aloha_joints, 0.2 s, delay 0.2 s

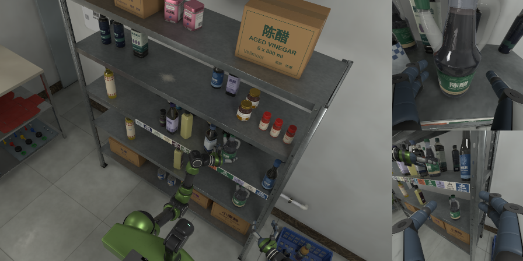R joints 37 24 137 106 -99 75, 501 -244 978, 85 52 -8, 52 -85 0, 78, tips 0 -48 145, 12 47 147, -12 47 146. L joints 0 51 111 45 -93 90, 742 125 1041, 93 -10 -35, -10 -99 0, 110, tips 0 64 146, 12 -63 147, -12 -63 146. Torso joints 272. Base. Camera -338 -241 2442, 59 32 -74, 55 -83 8
[-0.008, 0.886, 1.937, 0.787, -1.615, 1.570, 0.87, 0.000, 0.064, 0.146, 0.012, -0.063, 0.147, -0.012, -0.063, 0.146, 0.644, 0.416, 2.400, 1.855, -1.736, 1.306, 0.62, 0.000, -0.048, 0.145, 0.012, 0.047, 0.147, -0.012, 0.047, 0.146, 0.272, 0.000, 0.000, 0.000]

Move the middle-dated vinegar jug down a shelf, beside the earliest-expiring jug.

[-0.014, 0.915, 1.842, 0.781, -1.566, 1.524, 0.88, 0.000, 0.065, 0.146, 0.012, -0.063, 0.147, -0.012, -0.063, 0.146, 0.644, 0.416, 2.400, 1.856, -1.736, 1.307, 0.62, 0.000, -0.048, 0.145, 0.012, 0.048, 0.147, -0.012, 0.048, 0.146, 0.272, 0.000, 0.000, 0.000]
